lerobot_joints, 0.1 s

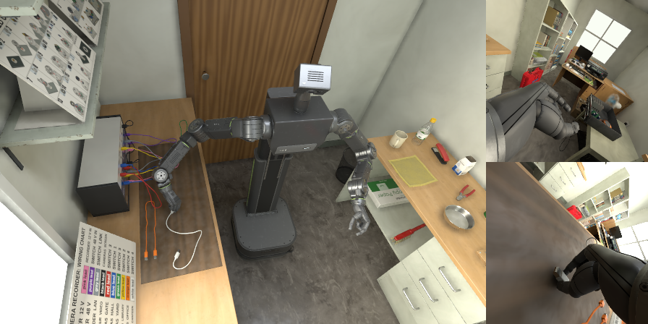R joints -53 42 46 77 112 -63 -123, 172 -599 17, 26 -22 -94, 64 77 0, 4, tips 12 27 104, 13 51 105, 6 37 56, -8 35 51, -18 34 45. L joints -1 47 -22 128 3 -43 125, 500 181 202, 56 -74 -37, -76 -64 11, 13, tips 13 -21 104, 13 -57 105, 5 -36 63, -8 -34 55, -18 -33 50. Torso joints 809. Base. Camera 945 -485 1282, -63 18 -76, 19 98 8
{"right_j1.pos": -53.4, "right_j2.pos": 41.7, "right_j3.pos": 46.1, "right_j4.pos": 76.6, "right_j5.pos": 111.9, "right_j6.pos": -62.7, "right_j7.pos": -123.4, "right_grip.pos": 5, "right_thumb_x.pos": 12.5, "right_thumb_y.pos": 27.5, "right_thumb_z.pos": 104.4, "right_index_x.pos": 13.0, "right_index_y.pos": 50.6, "right_index_z.pos": 105.4, "right_middle_x.pos": 5.7, "right_middle_y.pos": 36.8, "right_middle_z.pos": 56.4, "right_ring_x.pos": -8.0, "right_ring_y.pos": 34.7, "right_ring_z.pos": 50.6, "right_little_x.pos": -17.8, "right_little_y.pos": 34.1, "right_little_z.pos": 45.4, "left_j1.pos": -1.1, "left_j2.pos": 47.3, "left_j3.pos": -21.5, "left_j4.pos": 128.1, "left_j5.pos": 2.7, "left_j6.pos": -43.1, "left_j7.pos": 125.3, "left_grip.pos": 16, "left_thumb_x.pos": 12.8, "left_thumb_y.pos": -21.2, "left_thumb_z.pos": 104.2, "left_index_x.pos": 12.7, "left_index_y.pos": -57.1, "left_index_z.pos": 105.2, "left_middle_x.pos": 5.4, "left_middle_y.pos": -36.3, "left_middle_z.pos": 62.6, "left_ring_x.pos": -8.3, "left_ring_y.pos": -33.9, "left_ring_z.pos": 55.3, "left_little_x.pos": -18.2, "left_little_y.pos": -33.1, "left_little_z.pos": 50.1, "t1.pos": 808.9, "forward.pos": 0.0, "left.pos": 0.0, "turn_left.pos": 0.0}

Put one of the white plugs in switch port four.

{"right_j1.pos": -52.2, "right_j2.pos": 41.6, "right_j3.pos": 46.4, "right_j4.pos": 78.5, "right_j5.pos": 106.7, "right_j6.pos": -61.8, "right_j7.pos": -107.1, "right_grip.pos": 0, "right_thumb_x.pos": 13.1, "right_thumb_y.pos": 32.9, "right_thumb_z.pos": 102.6, "right_index_x.pos": 14.2, "right_index_y.pos": 46.6, "right_index_z.pos": 104.5, "right_middle_x.pos": 5.6, "right_middle_y.pos": 36.8, "right_middle_z.pos": 56.6, "right_ring_x.pos": -8.0, "right_ring_y.pos": 34.8, "right_ring_z.pos": 50.7, "right_little_x.pos": -17.6, "right_little_y.pos": 34.1, "right_little_z.pos": 45.3, "left_j1.pos": -1.0, "left_j2.pos": 47.3, "left_j3.pos": -21.5, "left_j4.pos": 128.1, "left_j5.pos": 2.7, "left_j6.pos": -43.1, "left_j7.pos": 125.3, "left_grip.pos": 17, "left_thumb_x.pos": 12.7, "left_thumb_y.pos": -21.2, "left_thumb_z.pos": 104.2, "left_index_x.pos": 12.6, "left_index_y.pos": -56.9, "left_index_z.pos": 105.2, "left_middle_x.pos": 5.3, "left_middle_y.pos": -37.1, "left_middle_z.pos": 61.9, "left_ring_x.pos": -8.3, "left_ring_y.pos": -33.9, "left_ring_z.pos": 55.3, "left_little_x.pos": -18.0, "left_little_y.pos": -33.3, "left_little_z.pos": 49.2, "t1.pos": 809.1, "forward.pos": 0.0, "left.pos": 0.0, "turn_left.pos": 0.0}
